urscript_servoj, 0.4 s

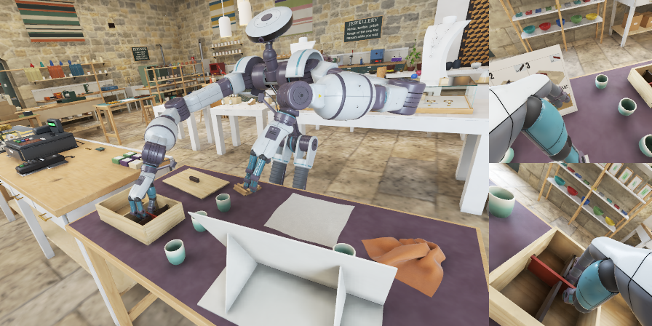R joints 95 23 -91 68 53 -48 44, 927 -23 884, 3 0 -100, 96 26 3, 0, tips 22 46 153, 29 68 154, 6 65 154. L joints 78 72 -52 106 75 -68 54, 703 398 1086, -8 -37 -93, -95 -25 18, 119, tips 21 14 152, 30 -130 154, 6 -130 154. Torso joints 502. Base. Camera 1232 878 1421, -64 -66 -39, -68 73 -11
servoj([1.6653, 0.3966, -1.5914, 1.1891, 0.9274, -0.8313, 0.7651]) # right
rq_move(255) # right
set_thumb([0.022, 0.046, 0.153]) # right
set_index([0.029, 0.068, 0.154]) # right
set_middle([0.006, 0.065, 0.154]) # right
servoj([1.3626, 1.2616, -0.9105, 1.8529, 1.3084, -1.1911, 0.9376]) # left
rq_move(0) # left
set_thumb([0.021, 0.014, 0.152]) # left
set_index([0.030, -0.130, 0.154]) # left
set_middle([0.006, -0.130, 0.154]) # left
set_torso([0.502])
set_base([0.000, 0.000, 0.0000])

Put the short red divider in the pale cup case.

set_thumb([0.021, 0.066, 0.145]) # right
set_index([0.030, 0.054, 0.149]) # right
set_middle([0.007, 0.056, 0.149]) # right
servoj([1.5514, 1.1163, -1.1842, 1.8320, 1.1882, -1.1647, 1.0490]) # left
